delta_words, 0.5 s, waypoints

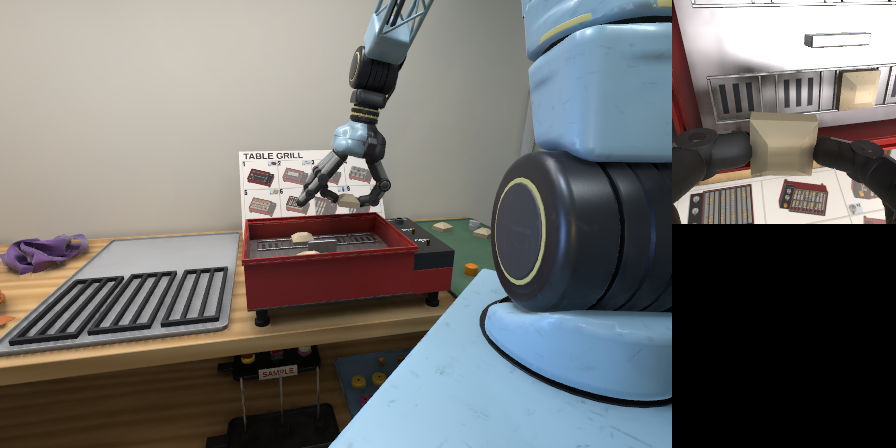R 25 190 771, -18 98 -2, -97 -18 -13, 41, tips 0 -34 158, 30 103 173, 0 30 160, -30 94 176. Base. Camera 372, 0 30 95, 100 0 0

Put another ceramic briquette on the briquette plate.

R left 30 down 33 near 17 tipnear 1 ccw 5 tipleft 1 close 15t500507498i500505497m500490497r500500500
